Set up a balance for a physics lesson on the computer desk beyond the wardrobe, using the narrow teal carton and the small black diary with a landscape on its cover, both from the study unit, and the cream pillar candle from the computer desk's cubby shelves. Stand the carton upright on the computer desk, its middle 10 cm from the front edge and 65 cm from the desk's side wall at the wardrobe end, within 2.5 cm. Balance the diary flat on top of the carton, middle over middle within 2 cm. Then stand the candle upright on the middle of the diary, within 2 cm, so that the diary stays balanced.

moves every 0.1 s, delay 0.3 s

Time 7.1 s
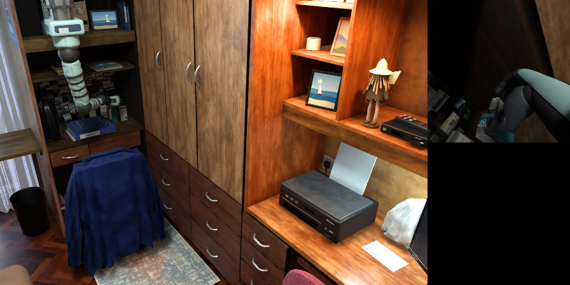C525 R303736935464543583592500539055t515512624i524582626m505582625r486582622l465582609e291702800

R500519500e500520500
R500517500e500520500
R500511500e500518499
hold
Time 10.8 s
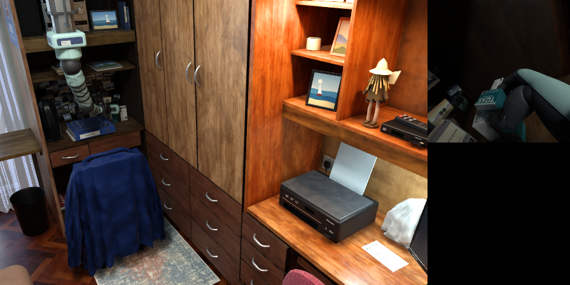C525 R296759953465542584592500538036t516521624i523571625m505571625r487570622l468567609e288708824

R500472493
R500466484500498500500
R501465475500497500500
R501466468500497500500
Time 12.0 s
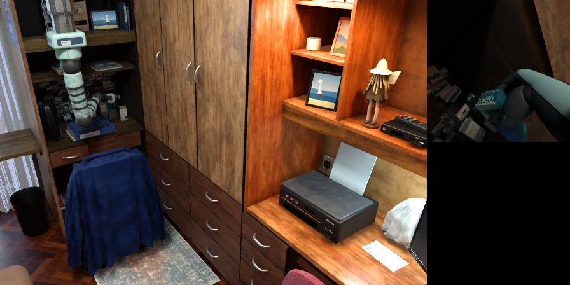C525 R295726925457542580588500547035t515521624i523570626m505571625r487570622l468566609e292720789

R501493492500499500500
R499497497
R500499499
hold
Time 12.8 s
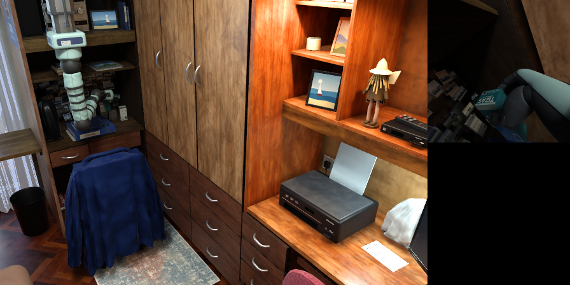C525 R295717915453542578586500551035t515521624i523570626m505571625r487570622l468566609e292721781

R500500500 B487498492
B481497488
B476497485
B471496483
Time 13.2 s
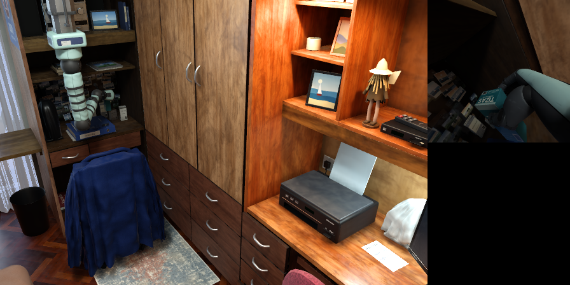C525 R298717913454542578586500551035t515521624i523570626m505571625r487570622l468566609e293721780

B465496480
B460495476
B456495473
B453494471
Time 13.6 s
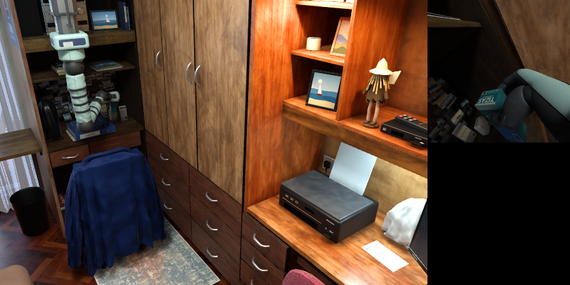C525 R312717904458542580589500546035t515521624i523570626m505571625r487570622l468566609e300721772

B449494469
B445494467
B441494464
B438493462
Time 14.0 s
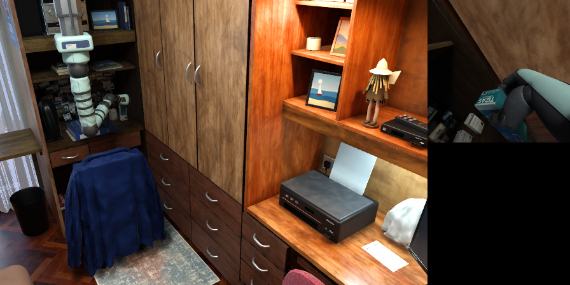C525 R336717886465542584592500539035t515521624i523570626m505571625r487570622l468566609e312721756

B435493461
B433493460
B431492459
B430492458
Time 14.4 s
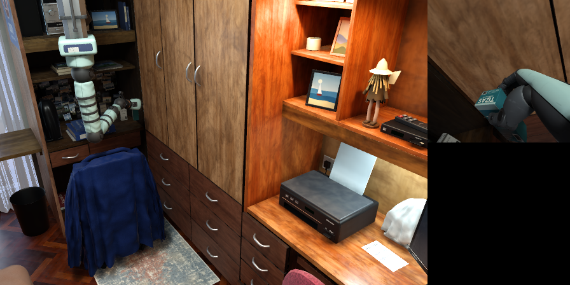C525 R365717859475542587596500528035t515521624i523570626m505571625r487570622l468566609e326721733

B429493457
B428493457
B428492457
B429492457
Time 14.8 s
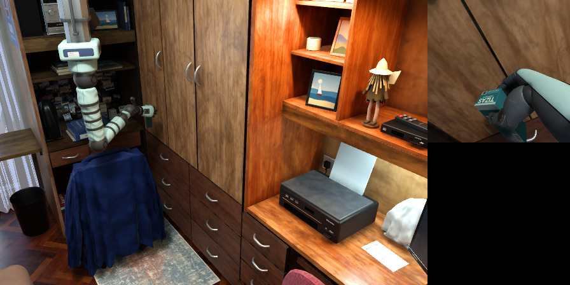C525 R394717824486542590599500515035t515521624i523570626m505571625r487570622l468566609e339721705

B430493458
B431493458
B433493459
B435493461
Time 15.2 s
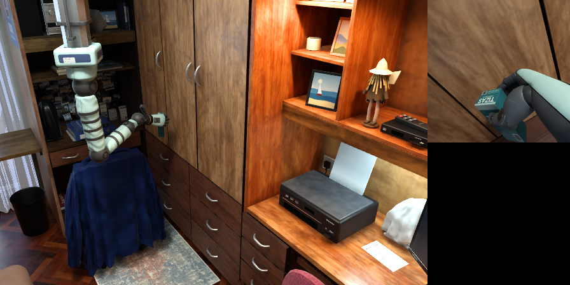C525 R419717785498542591600500502035t515521624i523570626m505571625r487570622l468566609e349721674

B438493463
B440493464
B443494465
B447494467
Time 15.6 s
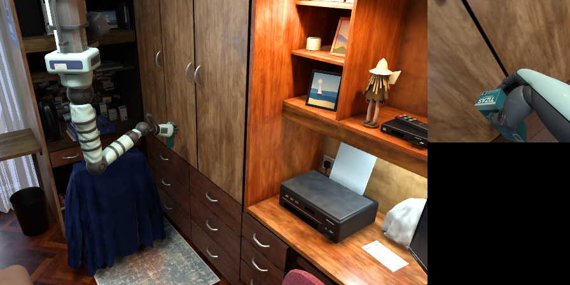C525 R438717745509542590599500490035t515521624i523570626m505571625r487570622l468566609e354721643

B451494470
B455494473
B460495476
B465496479
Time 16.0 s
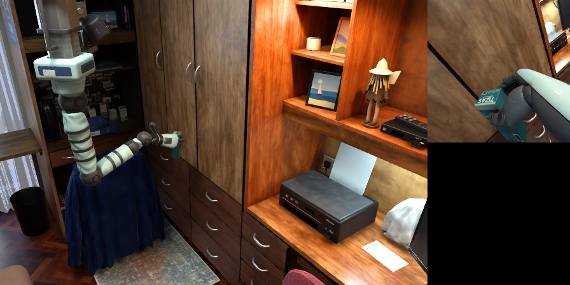C525 R449717710519542589598500479035t515521624i523570626m505571625r487570622l468566609e355721617

B469496482
B474497485
B480497488
B486498491
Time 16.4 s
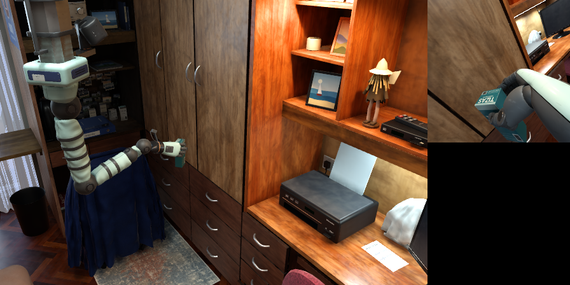C525 R455717685525542587596500472035t515521624i523570626m505571625r487570622l468566609e354721598

B491499494
B496499497
B499496497
B500490494
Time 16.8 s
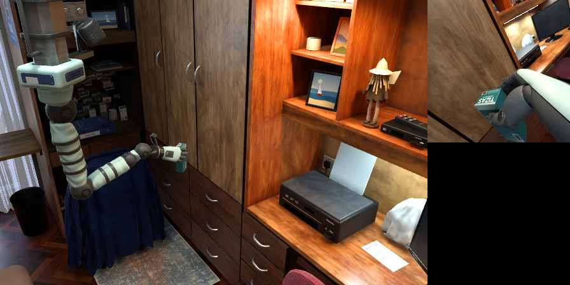C525 R457717673528542586595500469035t515521624i523570626m505571625r487570622l468566609e353721589

B500482489
B500474484
B499467480
B499461476
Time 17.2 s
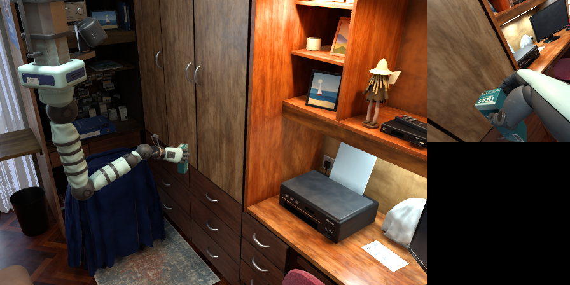C525 R461717670530542586594500467035t515521624i523570626m505571625r487570622l468566609e355721587

B499455472
B498449468
B498443465
B498439462
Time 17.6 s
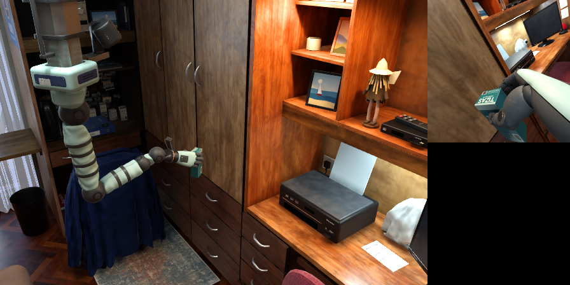C525 R481717658536542583592500461035t515521624i523570626m505571625r487570622l468566609e369721582

B498436460
B497434459
B497432458
B497431457
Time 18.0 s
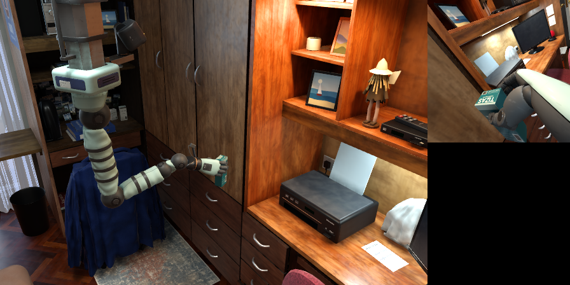C525 R514717634545542579587500451035t515521624i523570626m505571625r487570622l468566609e392721572

B497431457
B497431457
B498433458
Rt502515497m500496499r500498499 B498436460
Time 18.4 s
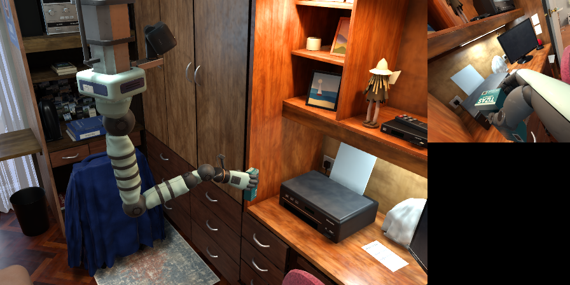C525 R547717601555542572580500440035t515521624i523570626m505571625r487570622l468566609e418721556

B498439462
B498443464
B498447467
B498453471
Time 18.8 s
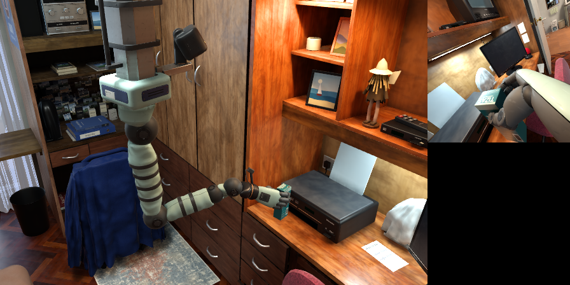C525 R576717566564542565571500430035t515521624i523571626m505571625r487570621l468566609e442721537

B499459475
B500466479
B500472483
B500479487
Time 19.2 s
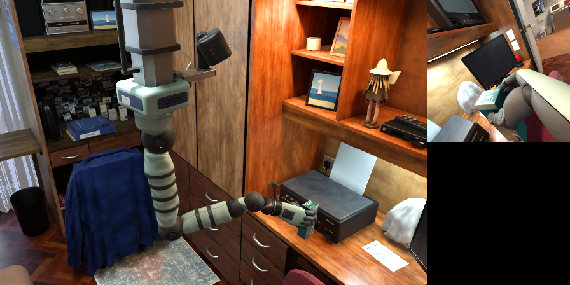C525 R594717535570542558564500423035t516521624i523571626m505571625r487570621l468566609e460721520

B500487492
B500495496
hold
hold
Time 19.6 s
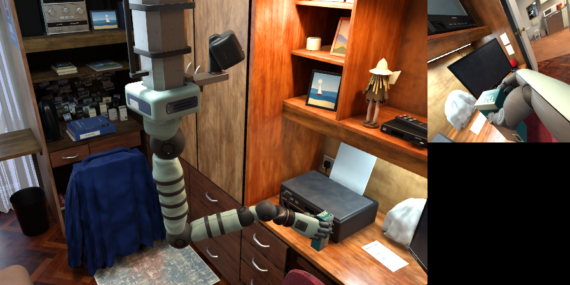C525 R603717520572542555560500420035t516521624i523571626m505571625r487570621l468566609e468721510

hold
hold
R500501500t500514497i500492498r500499500
R500507500e500507500
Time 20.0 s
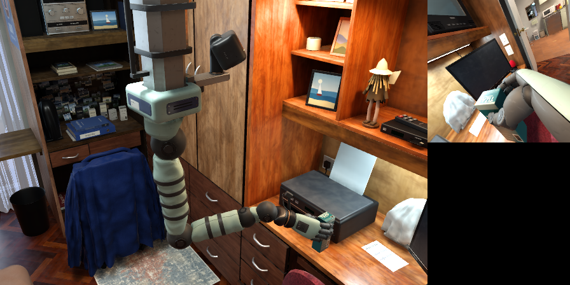C525 R603717519573542554560500420035t516521624i523571626m505571625r487570621l468566609e469721509

R500515500e500516500
R500521500e500521500
R500525500e499521500
R500525500e499520500
R500522500e499520500
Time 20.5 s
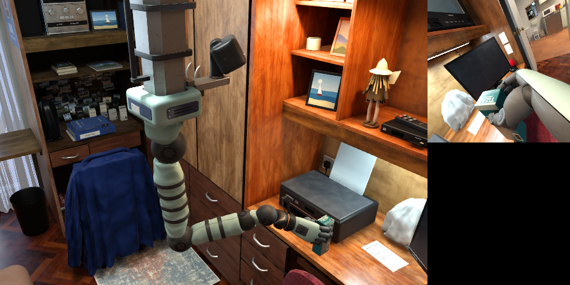C525 R603722519573542554560500420035t515521624i523570625m505571625r487571622l468566609e469724509

R500519500e500520500
R500518500e500520500
R500518500e500520500
R500517500e501520500
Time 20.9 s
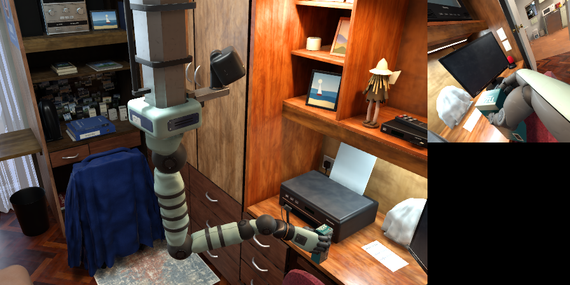C525 R603733519573542554560500420035t515521624i523570625m505571625r487571622l468566609e469733509

R500511500e502518500
R500504500
hold
hold
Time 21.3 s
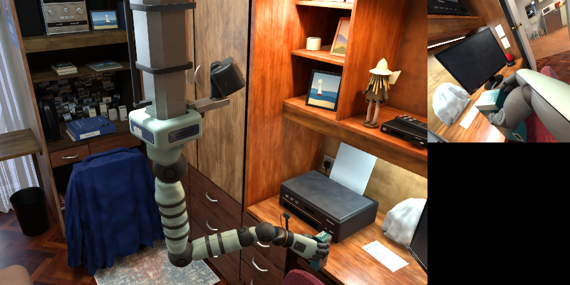C525 R603741519573542554560500420035t515521624i523570625m505571625r487571622l468566609e469743509

Rt502515497
hold
R502500500
R506500501
R512501501500501500500
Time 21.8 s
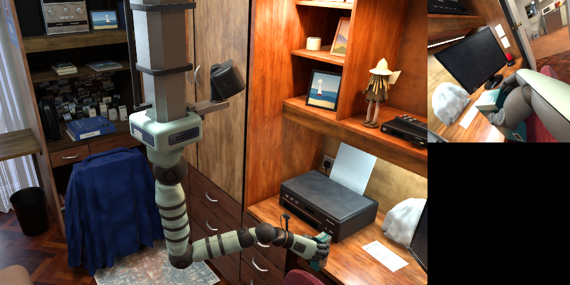C525 R603741519573542554560500420035t515521624i523570625m505571625r487571622l468566609e469745509

R522502503500502500500
R532502504500503500500
R541502505500503500500
R546503506500504500500
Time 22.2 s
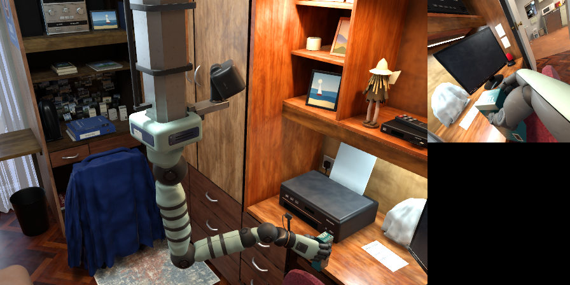C525 R606741520573542554559500420035t515521624i523570625m505571625r487571622l468566609e472745509

R548503507500504500500
R548503507500504500500
R546503505500504500500
R542505505499504500500
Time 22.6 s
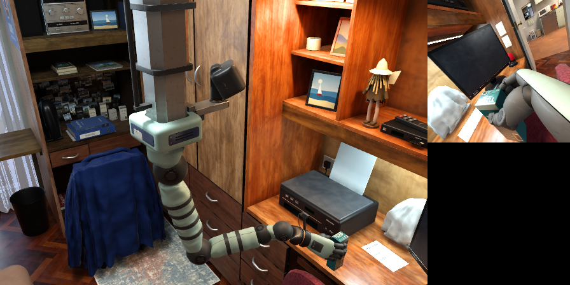C525 R623743521575542550555500417035t515521624i523570625m505571625r487571622l468566609e488742512

R533511505499503501500
R524518505500502501500
R514525503
R507526503500501500500
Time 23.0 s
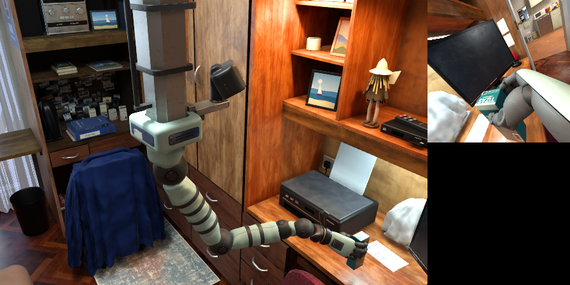C525 R644744524578542546551500414035t515521624i523570625m505571625r487571622l468566609e508734516

R503522502
R502514501
R501510500
R500507500t501510498i500495499m500497499r500499500
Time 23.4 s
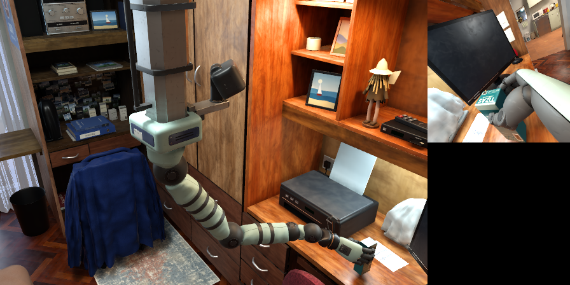C525 R651754525579543544549500413035t515521624i523570625m505571625r487571622l468566609e515729518

R500503500t500502500i500499500m500499500
Rt500499500i500501500m500501500r500501500
Rl500501500
Rt500500499i500501500m500501500r500502500l500502500
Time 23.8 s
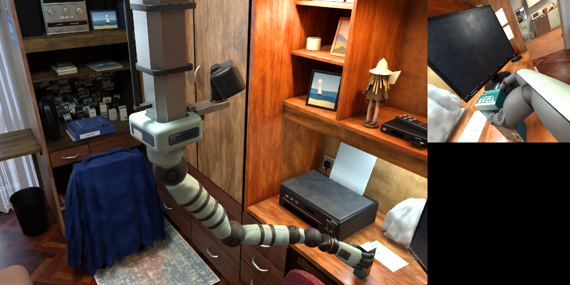C525 R652759526579542544549500413035t515520624i523570625m505571625r487571622l468566609e517728519

Rt500499500i500501500m500501500r500502500
Rt500497500i500504500m500504500r500504500l499504500
Rt500493500i501508500m500508500r499507500l498510500
Rt500493500i501509500m500509500r499508500l498512500
Rt500496500
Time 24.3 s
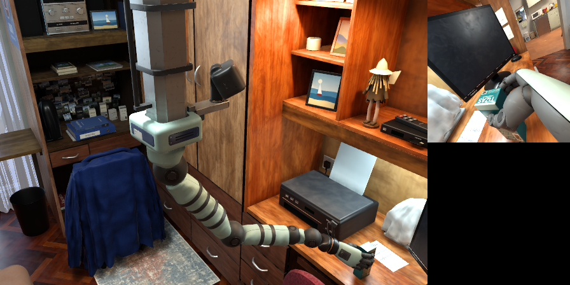C525 R652759526579543544549500413040t515518624i523573626m505573626r487573622l468568609e517728518

Rt500499500l499505500
Rl499503500
Rr500501500
hold
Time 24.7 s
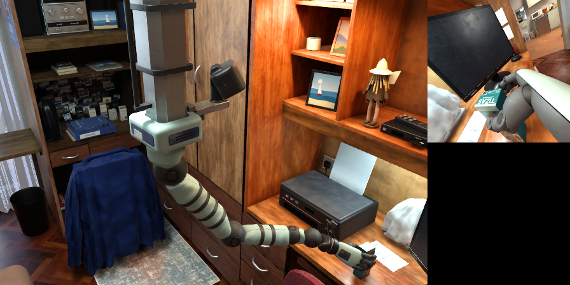C525 R652759526579543544549500413056t515511624i524582626m505582626r486582622l465580609e517728519

hold
R497496498
R492490496
R484482491
R479472489500499499500t500499500i500501500m500502500r500502500l500502500
R478462492497497498500t500495500i500505500m500505500r500505500l499505500
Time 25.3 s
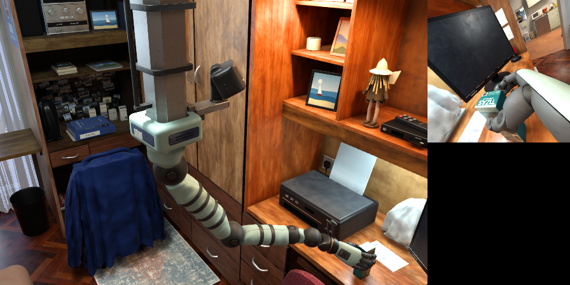C525 R651758525579543544549500413056t515511624i524582626m505582626r486582622l465582609e516729518

R480455498494495496500t500492500i501508500m500508500r499508500
R487452508492492494500t500490500i501510500m500510500r499510500l499505499
R493454516489490492500t500489500i501510500m500511500r499510500l499506498
R496454520488489491500t500489500i501510500m500511500r499510500l498508497
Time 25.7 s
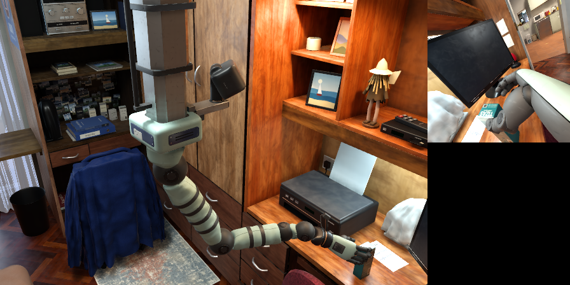C525 R642744522579542545551496414062t515508624i524585626m505586626r486586622l464586609e507734516

R495456521488489492500t500489499i501508500m500510500r499510500l498508497
R494457519487490491500t500492498i501506499m500508499r499509500l499507497
R492457519487491490500t500496499i500505499
R489459517487491491500m500502500l499503499
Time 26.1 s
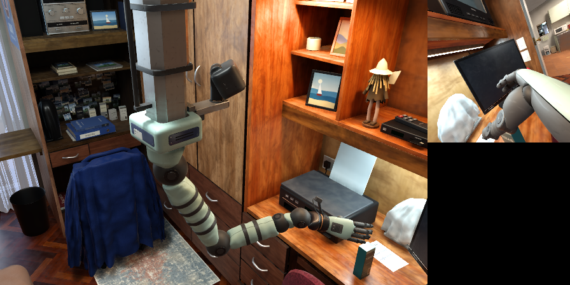C525 R638723529576542550562476425091t515494624i525600626m505600626r485599622l462594607e503736515

R488461516487492491500
R487462515487493490500l500502499
R485462516486493490500
R483464515486493490500
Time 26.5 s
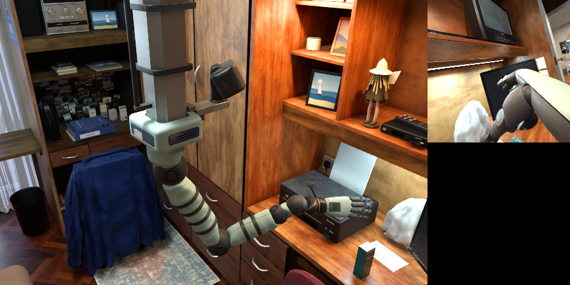C525 R634704537575542551566453442096t515488623i526605624m505606625r484607622l461601604e504736515

R482465514486494489500
R481467512486495489500
R480467512486496489500
R479469511486496489500
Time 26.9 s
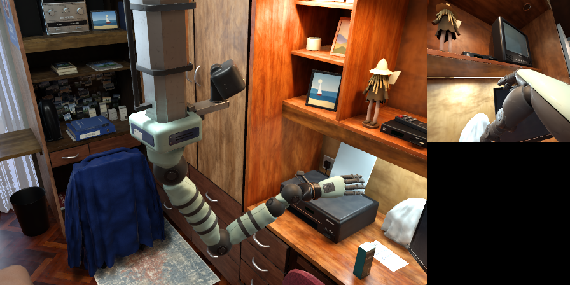C525 R627688544576542549563432461096t515488623i526606624m505606625r484607622l460602603e505735515

R478470511486496489500
R477472509486497489500
R477473509487498489500
R476475509487499488500
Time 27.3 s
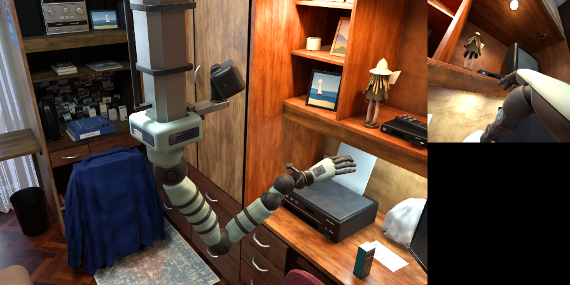C525 R618673549580539545551416482096t515488623i526606624m505606625r484607622l460602603e506735515

R476476508486499488500
R476478507486499489500
R478479506488499490500
R481483506490499491500
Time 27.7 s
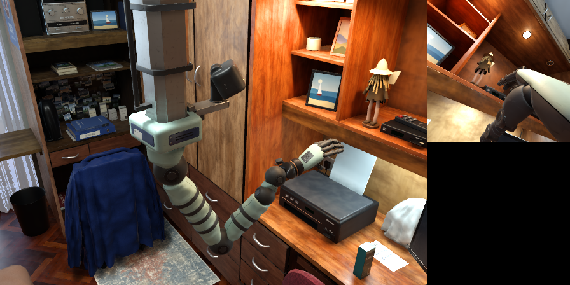C525 R608661553586534539536407502096t515488623i526606624m505606625r484607622l460602603e506735516

R486487504492500493500
R491491502495500495500
R494494502497499497500
hold
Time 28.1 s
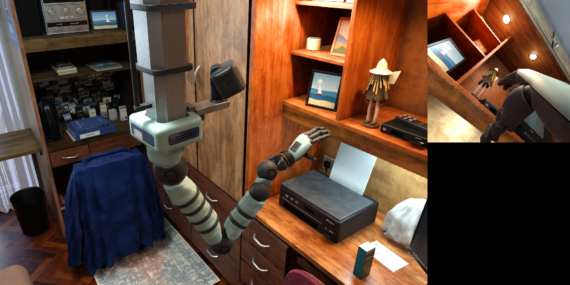C525 R599653555590528534522404520096t515488623i526606624m505606625r484607622l460602603e507734515

hold
hold
B500502501
B499508505
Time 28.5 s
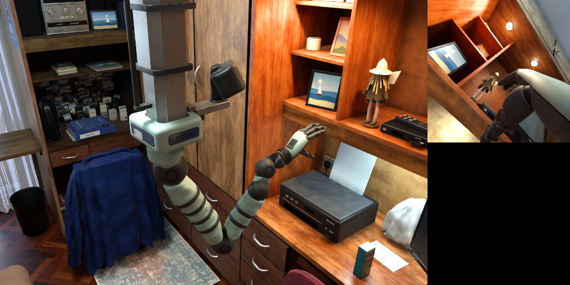C525 R596650556591526533518405524096t515488623i526606624m505606625r484607622l460602603e508734515

B497516510
B495524515
B493532520
B492539525
B491545529
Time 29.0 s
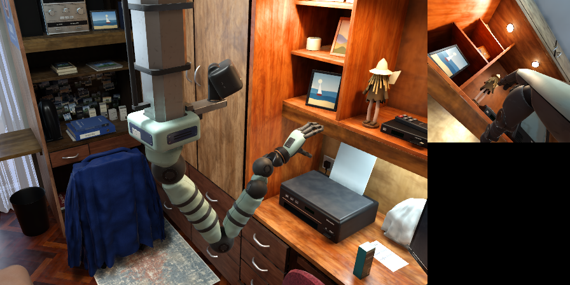C525 R593650560590526535518405524096t515488623i526606624m505606625r484607622l460602603e505734518

B489551532
B488556535
B487561539
B486564541
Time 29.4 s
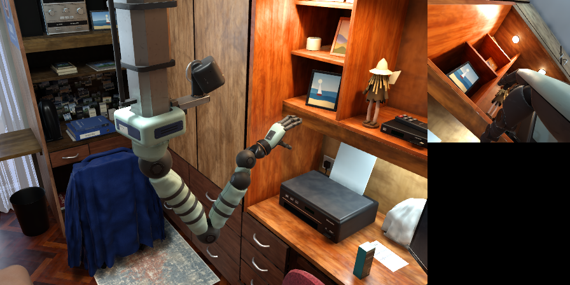C525 R576650580587526541516405525096t515488623i526606624m505606625r484607622l460602603e491734532

R499500500 B486565542
B486566542
B485566542
B485566542
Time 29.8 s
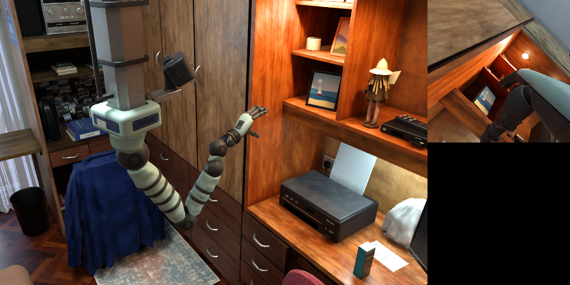C525 R544650610582526551513405527096t515488623i526606624m505606625r484607622l460602603e466734552

B486564541
B487561539
B488557536
B489552533
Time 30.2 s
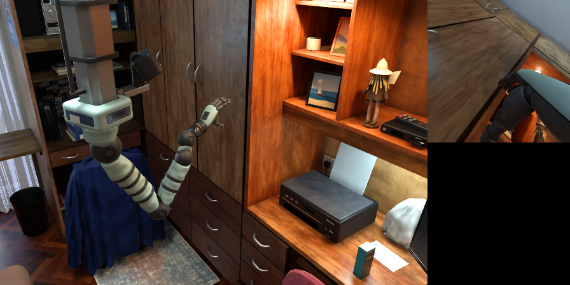C525 R506650638575526562509405529096t515488623i526606624m505606625r484607622l460602603e436734570

B490547530
B492541526
B493534521
B495526517
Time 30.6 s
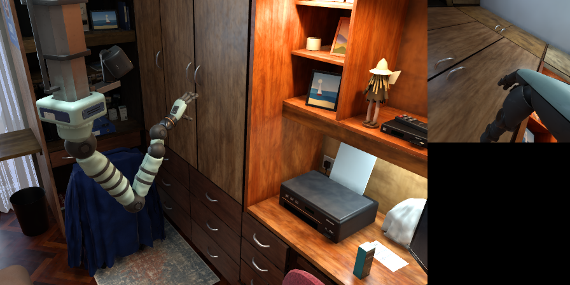C525 R470650658567526570506405529096t515488623i526606624m505606625r484607622l460602603e408734582

B497518512
B498510507
B500503503
B504499504
